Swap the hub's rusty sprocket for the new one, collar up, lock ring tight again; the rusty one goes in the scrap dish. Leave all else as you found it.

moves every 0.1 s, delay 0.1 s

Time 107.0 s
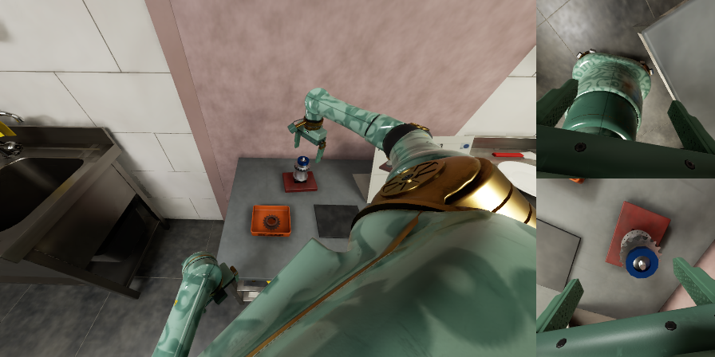C547 R541619398500600501440499580110e584561337 L464665281500600501572499569110e449615210

R501487457498473500500
R500496465498482500500
R500505478498490501500
R501509489499495501500
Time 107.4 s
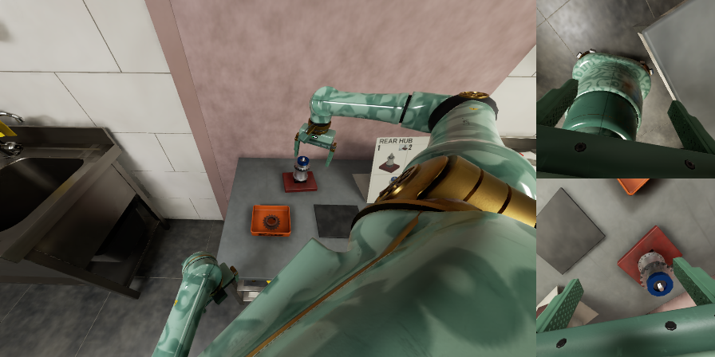C547 R542612378501600501411500545110e596542333 L464665281500600501572499569110e449615210

R501507496
R500502498499499500500
R500500499
hold
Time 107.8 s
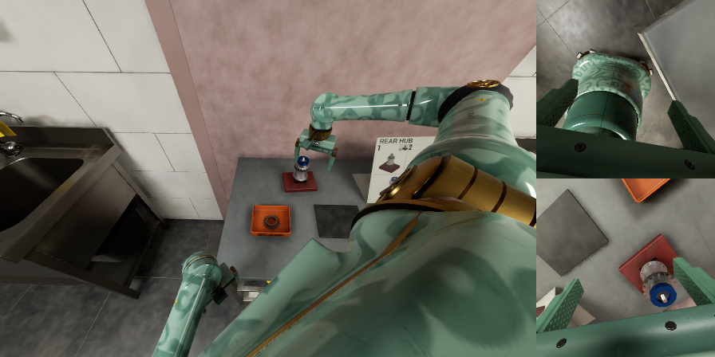C547 R542614375500600500409500541110e596539332 L464665281500600501572499569110e449615210

hold
hold
hold
hold
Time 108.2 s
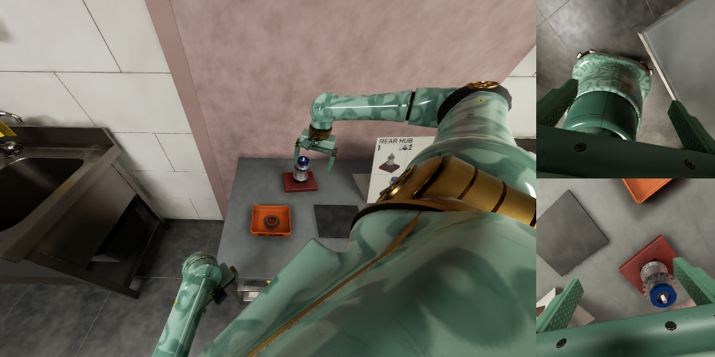C547 R542614375500600500409501541110e596540332 L464665281500600501572499569110e449615210

hold
hold
hold
hold
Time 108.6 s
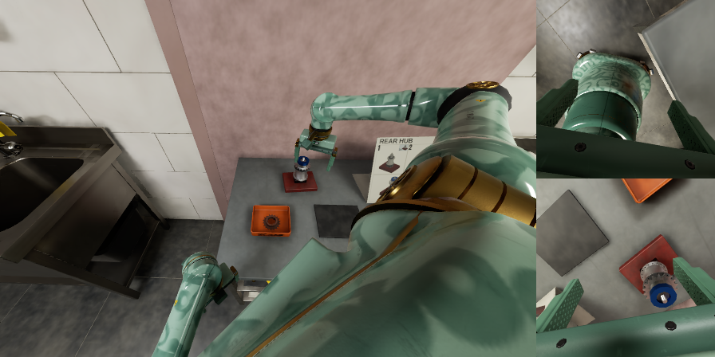C547 R542614375500600500409501541110e596540332 L464665281500600501572499569110e449615210

done
